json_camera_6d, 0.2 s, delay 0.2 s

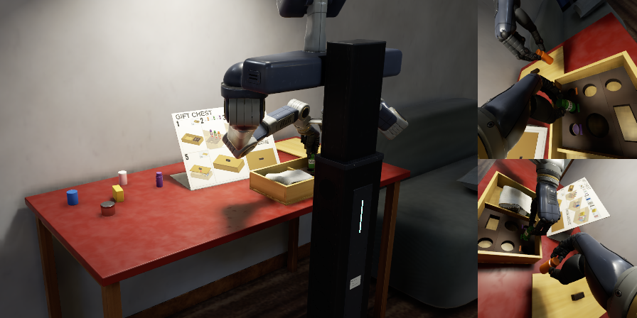R 372 -111 2053, -11 95 29, -97 -5 -22, 16, tips 15 27 124, 24 59 126, 6 57 126, -10 43 56, -22 42 51. L 287 -19 1971, 0 93 36, -52 31 -80, 13, tips 15 -30 125, 24 -60 126, 6 -57 125, -11 -43 56, -22 -42 51. Base. Camera 1452, 0 -95 -31
{"right": {"position": [0.372, -0.111, 2.053], "rotation": [0.196, 0.307, -0.931, -0.974, -0.050, -0.222], "gripper": 0.016, "thumb": [0.015, 0.027, 0.124], "index": [0.024, 0.059, 0.126], "middle": [0.006, 0.057, 0.126], "ring": [-0.010, 0.043, 0.056], "little": [-0.022, 0.042, 0.051]}, "left": {"position": [0.287, -0.019, 1.971], "rotation": [0.857, 0.188, -0.480, -0.515, 0.311, -0.799], "gripper": 0.013, "thumb": [0.015, -0.030, 0.125], "index": [0.024, -0.060, 0.126], "middle": [0.006, -0.057, 0.125], "ring": [-0.011, -0.043, 0.056], "little": [-0.022, -0.042, 0.051]}, "base": [0.000, 0.000, 0.000]}

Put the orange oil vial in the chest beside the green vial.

{"right": {"position": [0.372, -0.111, 2.053], "rotation": [0.196, 0.308, -0.931, -0.974, -0.050, -0.222], "gripper": 0.001, "thumb": [0.016, 0.035, 0.122], "index": [0.023, 0.052, 0.123], "middle": [0.006, 0.056, 0.125], "ring": [-0.010, 0.044, 0.056], "little": [-0.022, 0.042, 0.051]}, "left": {"position": [0.284, -0.013, 1.974], "rotation": [0.857, 0.187, -0.480, -0.515, 0.311, -0.799], "gripper": 0.000, "thumb": [0.017, -0.041, 0.122], "index": [0.023, -0.052, 0.123], "middle": [0.006, -0.054, 0.124], "ring": [-0.011, -0.043, 0.055], "little": [-0.022, -0.042, 0.051]}, "base": [0.000, 0.000, 0.000]}
